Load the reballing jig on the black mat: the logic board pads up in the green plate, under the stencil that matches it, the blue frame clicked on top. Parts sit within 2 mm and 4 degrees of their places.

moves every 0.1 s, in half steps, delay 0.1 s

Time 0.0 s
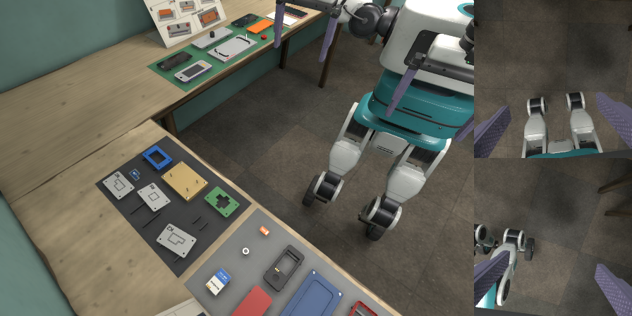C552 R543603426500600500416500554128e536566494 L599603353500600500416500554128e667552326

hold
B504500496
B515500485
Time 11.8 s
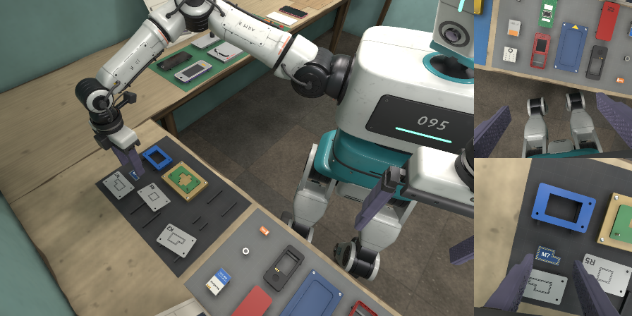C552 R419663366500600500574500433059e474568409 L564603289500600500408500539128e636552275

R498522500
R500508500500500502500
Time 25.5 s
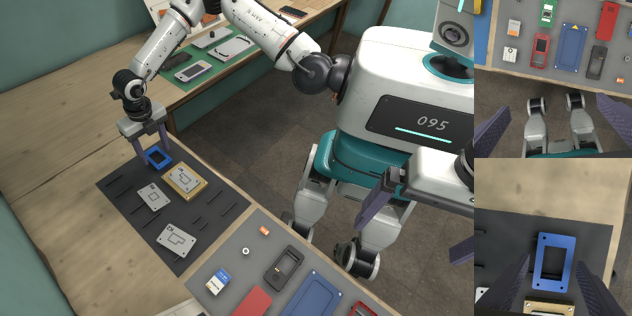C552 R434666383500600500569500572070e484562425 L564603289500600500408500539128e636552275

hold
hold
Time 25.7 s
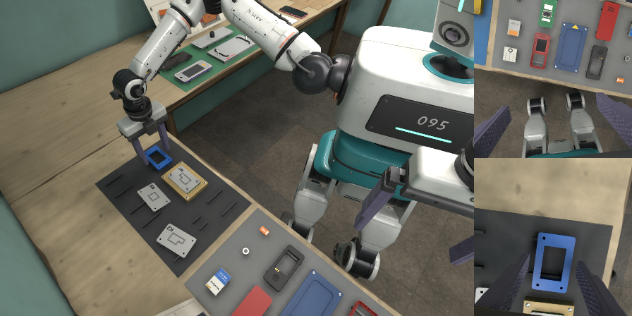C552 R434666383500600500569500572070e484562425 L564603289500600500408500539128e636552275

R502508500
R502514500
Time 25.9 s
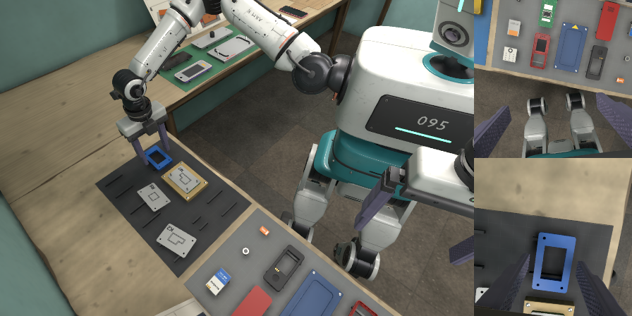C552 R434666383500600500569500572070e484562425 L564603289500600500408500539128e636552275

R502516500
R500512498
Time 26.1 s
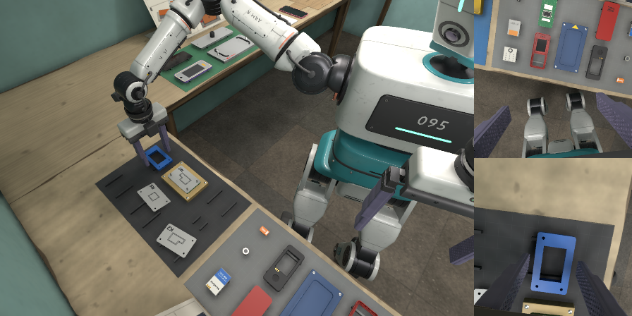C552 R434668383500600500569500572070e484562425 L564603289500600500408500539128e636552275

hold
hold
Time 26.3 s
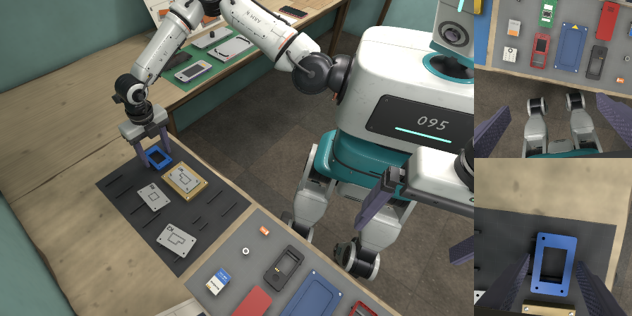C552 R434669382500600500569500572070e483563424 L564603289500600500408500539128e636552275

R500500500500500500472
hold
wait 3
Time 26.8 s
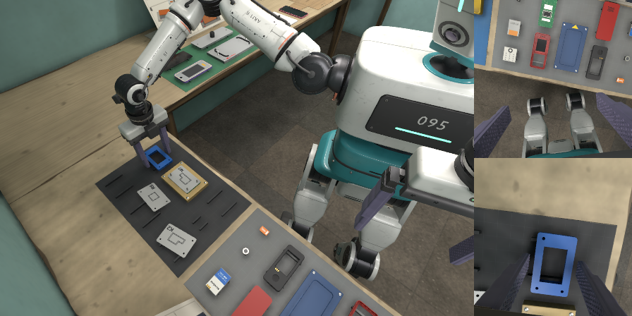C552 R434669382500600500569500572062e483563424 L564603289500600500408500539128e636552275

hold
R500496500
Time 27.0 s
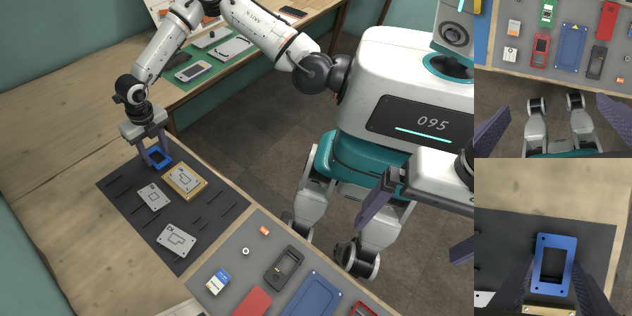C552 R434669383500600500569500572055e483563424 L564603289500600500408500539128e636552275

R502482498
R507468493
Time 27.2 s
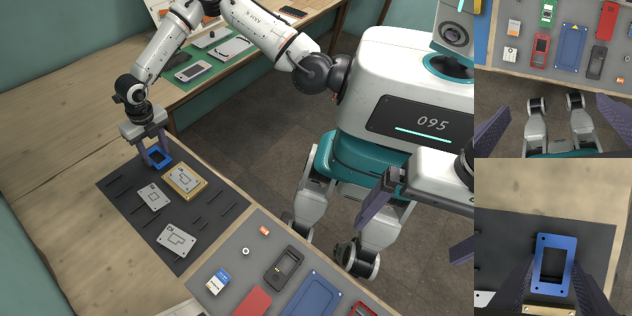C552 R434669382500600500569500572055e483563424 L564603289500600500408500539128e636552275

R528466475
R550472457500498500500
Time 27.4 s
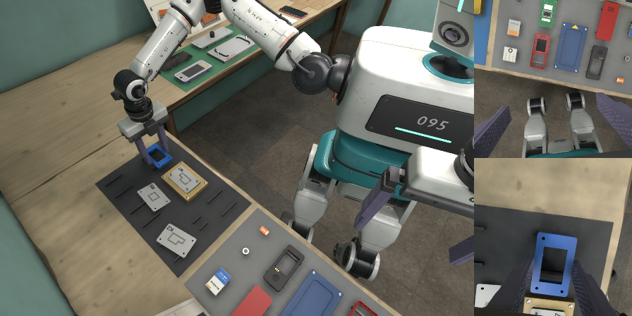C552 R435665381499600500569500572055e484561425 L564603289500600500408500539128e636552275

R563484443
R568494437
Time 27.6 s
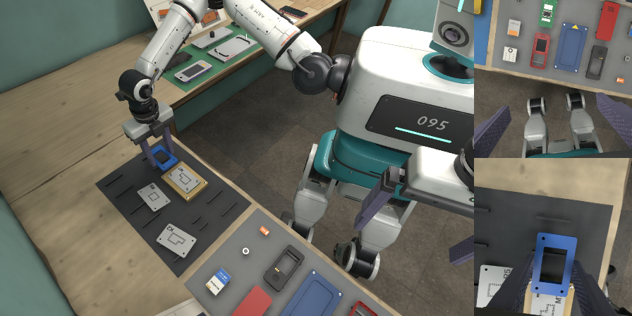C552 R442662376499600500568500573055e486559425 L564603289500600500408500539128e636552275

R568500439500498498500
R563500445
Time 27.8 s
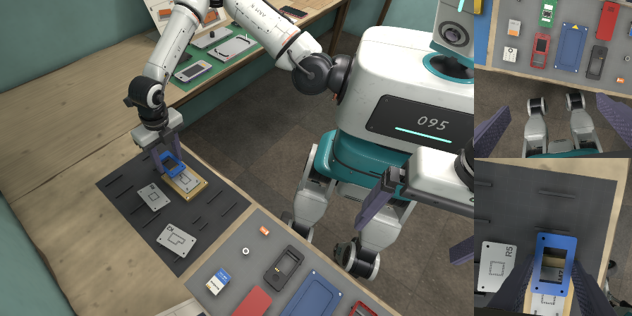C552 R451662367499600501568500573055e485557423 L564603289500600500408500539128e636552275

R546500457
R529500473
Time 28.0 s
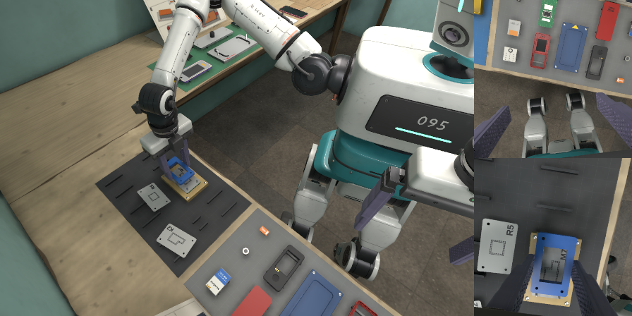C552 R457662363499600501568500573055e484557422 L564603289500600500408500539128e636552275

R515502486
R506500495
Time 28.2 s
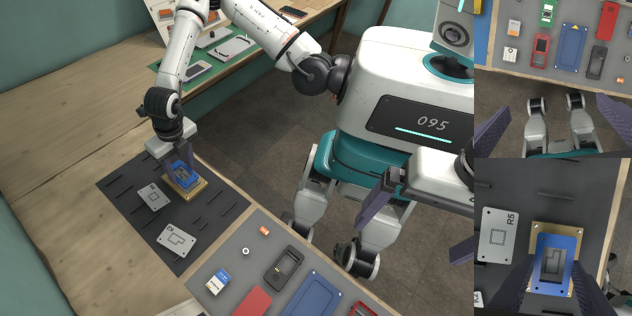C552 R458662361500600501568500573055e484558421 L564603289500600500408500539128e636552275

hold
hold
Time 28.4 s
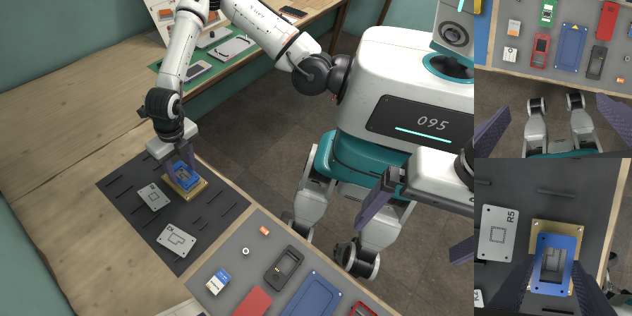C552 R459662361500600500568500574055e484558421 L564603289500600500408500539128e636552275

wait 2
R498502498
R500506498
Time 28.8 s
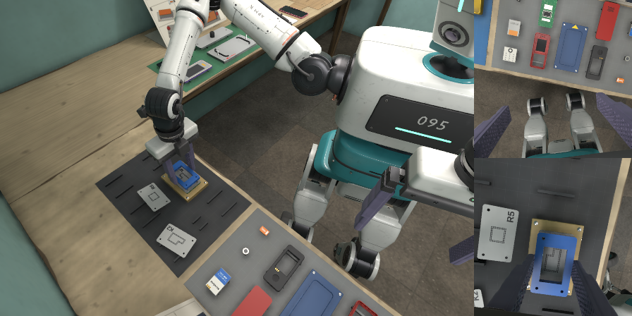C552 R459662361500600500568500573055e484558421 L564603289500600500408500539128e636552275

R500508500
R500506500
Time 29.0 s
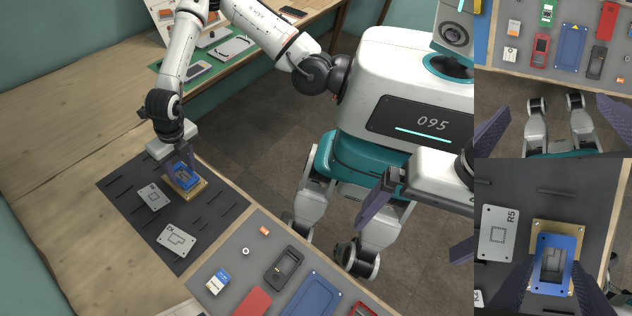C552 R459663361500600500568500574055e484558421 L564603289500600500408500539128e636552275

R500508500
R500510500
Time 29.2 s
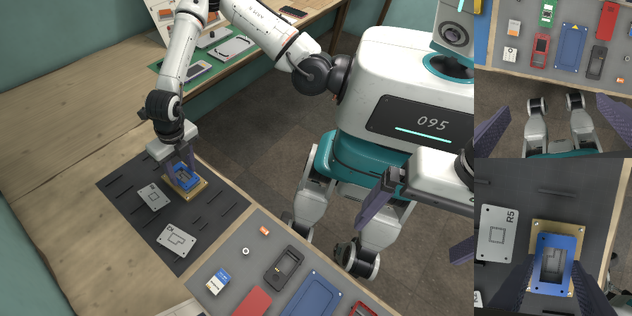C552 R459664361500600500568500574055e483559421 L564603289500600500408500539128e636552275

R500510500
R500510500
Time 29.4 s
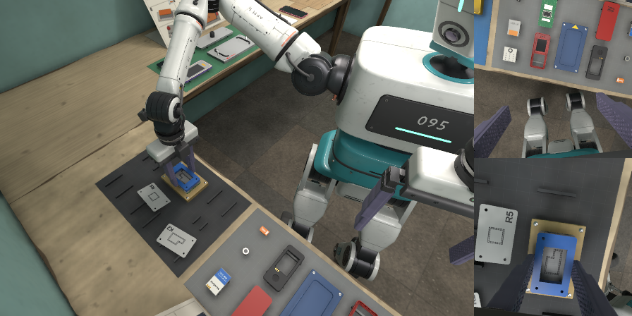C552 R459665361500600501568500573055e483559421 L564603289500600500408500539128e636552275

R500508500
R500506500
